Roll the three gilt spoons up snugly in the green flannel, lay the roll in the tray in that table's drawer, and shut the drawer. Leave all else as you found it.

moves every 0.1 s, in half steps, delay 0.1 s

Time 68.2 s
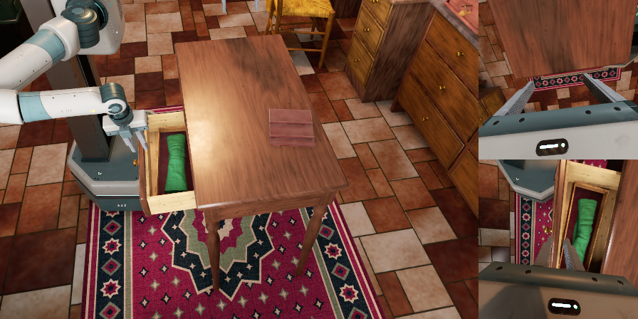C550 R418746467508598520598489514030e334667434 L506714640500600500402500483128e461658711

R448490487
hold
R494502500502498500500
hold
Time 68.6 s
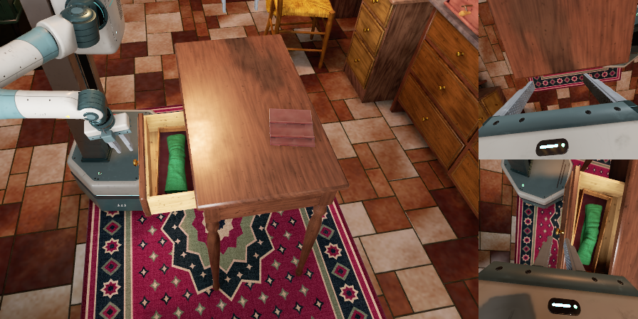C550 R410744465510596526598486514030e319667441 L506714640500600500402500483128e461657711

R498500501
hold
hold
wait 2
R500500500
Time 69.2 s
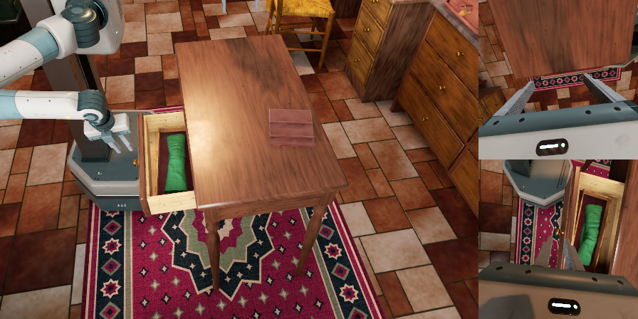C550 R410744465510596527598486515030e319667442 L506714640500600500402500483128e461657711

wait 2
R472540505500500500480
R448580511500500500470e464506522
R443616521e471516517
R460628527e498524501
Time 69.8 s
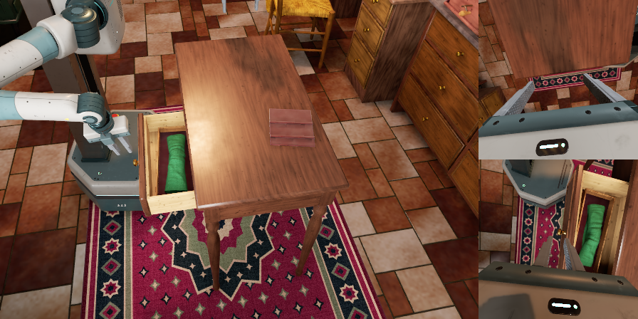C550 R407749465509596527598486515030e317667443 L506714640500600500402500483128e461657711

R492626533e532532479
R516616533e555536464
R530582528
R536548522498500500500
